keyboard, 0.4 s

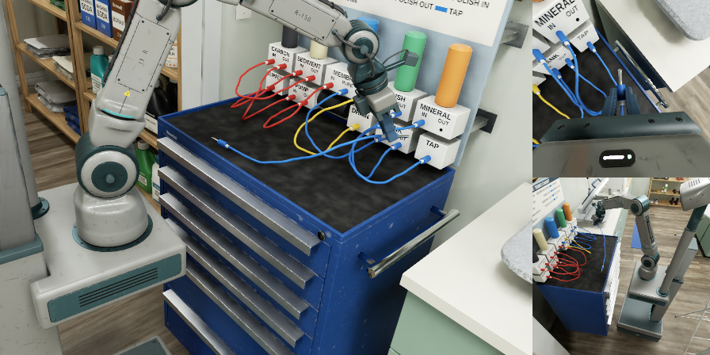R 303 431 946, 49 87 9, 18 0 -98, 14. Base. Camera 588, 4 51 86, 100 -8 0

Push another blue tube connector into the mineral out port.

> d49 w30 q16 x14
